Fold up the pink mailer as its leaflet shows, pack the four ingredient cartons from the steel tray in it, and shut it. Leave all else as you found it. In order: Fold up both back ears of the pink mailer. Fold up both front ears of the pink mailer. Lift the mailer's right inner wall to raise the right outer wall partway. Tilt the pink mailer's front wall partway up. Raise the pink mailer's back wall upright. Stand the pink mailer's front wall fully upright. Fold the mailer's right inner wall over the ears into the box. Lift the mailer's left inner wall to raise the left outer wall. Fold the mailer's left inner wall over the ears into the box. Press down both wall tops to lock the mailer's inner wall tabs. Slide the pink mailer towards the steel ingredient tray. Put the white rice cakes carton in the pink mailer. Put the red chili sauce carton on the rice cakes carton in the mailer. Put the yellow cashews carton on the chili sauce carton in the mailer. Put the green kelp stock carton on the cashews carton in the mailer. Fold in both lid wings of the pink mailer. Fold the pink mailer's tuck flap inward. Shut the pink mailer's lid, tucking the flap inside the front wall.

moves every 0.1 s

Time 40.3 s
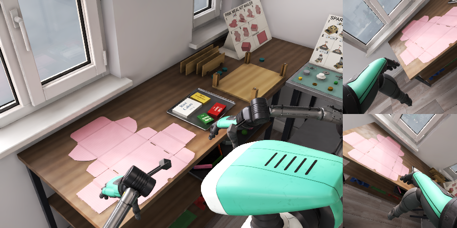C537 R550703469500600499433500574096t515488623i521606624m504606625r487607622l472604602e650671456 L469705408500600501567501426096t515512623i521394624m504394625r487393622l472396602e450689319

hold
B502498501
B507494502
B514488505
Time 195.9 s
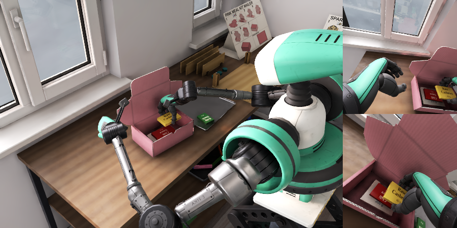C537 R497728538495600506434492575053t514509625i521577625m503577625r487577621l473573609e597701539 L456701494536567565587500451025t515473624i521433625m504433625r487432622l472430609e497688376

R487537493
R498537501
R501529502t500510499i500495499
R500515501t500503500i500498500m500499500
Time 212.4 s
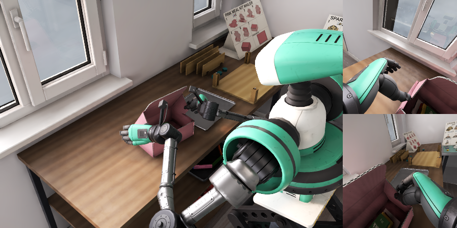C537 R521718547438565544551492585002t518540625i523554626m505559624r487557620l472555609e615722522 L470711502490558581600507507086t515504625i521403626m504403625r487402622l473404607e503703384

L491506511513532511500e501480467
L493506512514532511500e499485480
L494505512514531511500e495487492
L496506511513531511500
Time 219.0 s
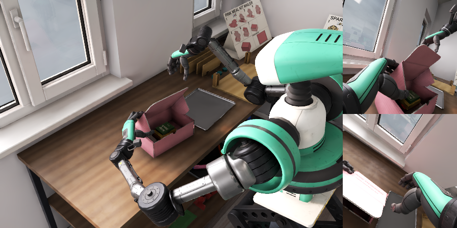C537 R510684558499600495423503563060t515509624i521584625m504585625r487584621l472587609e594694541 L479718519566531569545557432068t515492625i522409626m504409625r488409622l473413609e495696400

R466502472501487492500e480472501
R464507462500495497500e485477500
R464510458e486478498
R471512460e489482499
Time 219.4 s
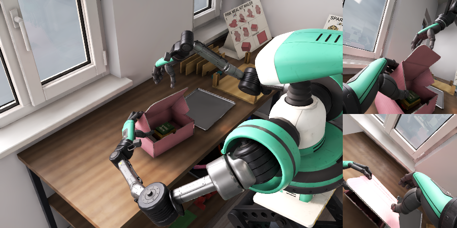C537 R495687543505600496418506557060t515509624i521584625m504585625r487584621l472587609e586683541 L478718519566531569545557432068t515492625i522409626m504409625r488409622l473413609e495696400

R484515465e497489502
R497516474501501502500e504498505
R504512484503501504500e510506506
R508509489505501507500
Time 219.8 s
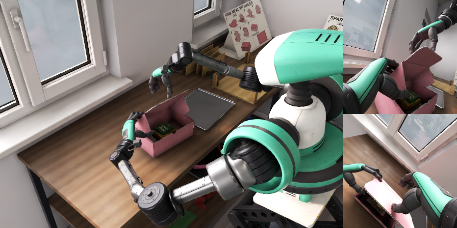C537 R494692533501600499418501558059t514510624i521584625m504585625r487584621l472587609e587681542 L479718519566531569545557432068t515493625i522410626m504409625r488409622l473413609e495696400

R509508490506500509500
R510510490508500511500 Li499506500m500505500r499502500
R509513490509500511500t502497500
R509515491509501511500t502496500 Lt504487500i499504500
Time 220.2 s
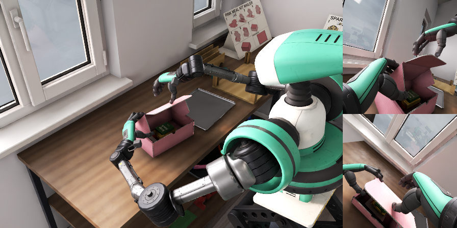C537 R497695530485598510419482556057t514513624i521584625m504585625r487584621l472587609e594687545 L479718519566531569545558432069t512495625i521411626m504410625r487410622l473413609e495696400

R508516492509501512500t502495500e520522500
R506517494509500512500t502494500
R505518496509500512500t502493500 Lt506487500
R503518498509500512500
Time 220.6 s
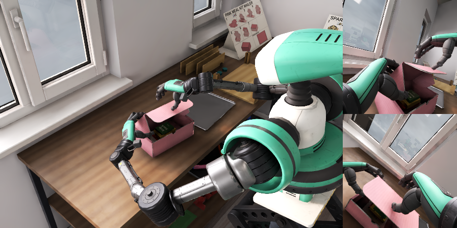C537 R499701528469592522424462553058t515512624i521584625m504585625r487584621l472587609e601695545 L479718519566530569545558432069t513494625i521411626m504410625r487410622l473413609e495696400

R502518500509501512500t502493501
R500517502509501512500t501493501
R498517503509500512500 Lt506487500
R497516505509500510500t500499500r500498500l500497500
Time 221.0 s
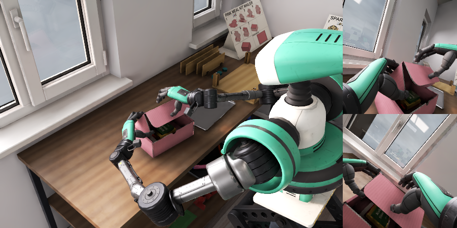C537 R498705529456584532431446548063t516507625i521584625m504585625r487584621l472587609e608700545 L478718519566530569545558432068t515493625i521410626m504410625r487410622l473413609e495696400

R497514506507500508500t500507500i500497500m500499500
R497512507505501506500t500512499i500495500m500497500r500495500l500495500 Lt503489500i499506500
R496511507t500515499i500493500m500496500e504502501
R496508506501500502500i500494500m500496500r500495500l500496500 Lt501490500i500507500m500506499
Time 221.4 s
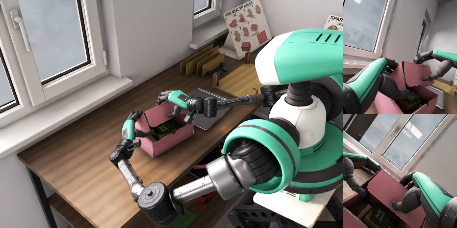C537 R496710531450578538436437544049t515516624i520579625m505582625r487579621l472581610e611702544 L478718519566530569545558432067t517492625i520409625m504409625r487409622l473413609e495696400

R498505504501500502500t501513498i500493499m500494499r500495500l500495500
Lt499491500i500508501
Rt501512498i500491499m500494499r500495500l500495500
Rt500508499r500495500l500496500
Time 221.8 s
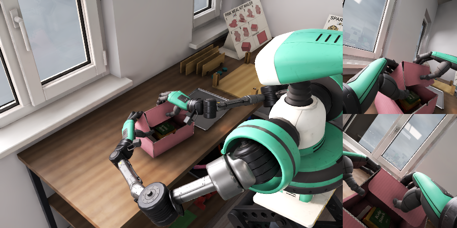C537 R496711532448577538437436544037t516524623i521576625m505575624r487573621l472575610e612702544 L478718519566530569545558432067t516492625i520409626m504409625r487410622l473413609e494696400

Rt500502500i500493499m500498500l500496500
Ri500494500r500498500
Rt499503500m500498501r500498500l500498500 Lt500493500i500505500m501504500
Lt500498500i500501500m500501500r500501500
Ri500494499r500498500l500498500 Lt500501500i500499500m500499500r500499500l500499500
Rt499502500i500495500 Lt500501500i500499500m500499500r500498500
Rt499500500i500496500 Lt500502500i500498500m500498500r500498500
Rt499500500i500497500m499500500 Lt500502500i500498500m500498500r500497500l500497500
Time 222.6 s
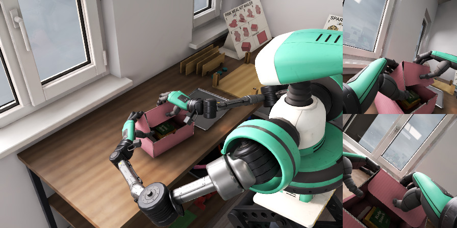C537 R496711532448576538437436544036t516523624i521575626m505573625r487569621l472570610e612702544 L479718519566531569545557431073t516495625i521407626m504407625r487407622l472411609e495696400

Rt499499500 Lt500508500i500494500m500494500r500494500l500493498
Lt500511500m500493500r500493500l500489496
Rt499499500i500498499 Li500494500
Rt499499500m500501500 Li500498500r501497500
